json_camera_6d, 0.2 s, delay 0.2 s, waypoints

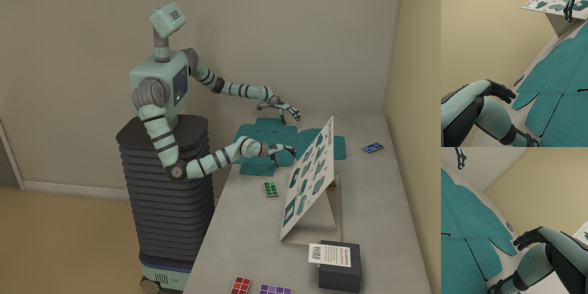R 270 55 1673, 53 67 52, 81 -59 -7, 73, tips 13 -3 105, 18 83 105, 3 83 105. L 351 -130 1986, 43 89 14, -63 19 75, 74, tips 12 3 104, 18 -83 105, 3 -83 105. Base. Camera 922, -7 -87 -49
{"right": {"position": [0.270, 0.055, 1.673], "rotation": [-0.260, -0.457, 0.851, 0.807, -0.586, -0.068], "gripper": 0.073, "thumb": [0.013, -0.003, 0.105], "index": [0.018, 0.083, 0.105], "middle": [0.003, 0.083, 0.105]}, "left": {"position": [0.351, -0.130, 1.986], "rotation": [-0.643, 0.416, -0.643, -0.631, 0.187, 0.753], "gripper": 0.074, "thumb": [0.012, 0.003, 0.104], "index": [0.018, -0.083, 0.105], "middle": [0.003, -0.083, 0.105]}, "base": [0.000, 0.000, 0.000]}

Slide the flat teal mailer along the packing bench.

{"right": {"position": [0.220, 0.066, 1.679], "rotation": [-0.476, -0.402, 0.783, 0.772, -0.617, 0.153], "gripper": 0.078, "thumb": [0.015, -0.008, 0.103], "index": [0.017, 0.083, 0.105], "middle": [0.003, 0.083, 0.105]}, "left": {"position": [0.301, -0.117, 1.971], "rotation": [-0.813, 0.333, -0.477, -0.501, 0.017, 0.865], "gripper": 0.079, "thumb": [0.014, 0.008, 0.104], "index": [0.018, -0.083, 0.105], "middle": [0.003, -0.082, 0.105]}, "base": [0.000, 0.000, 0.000]}
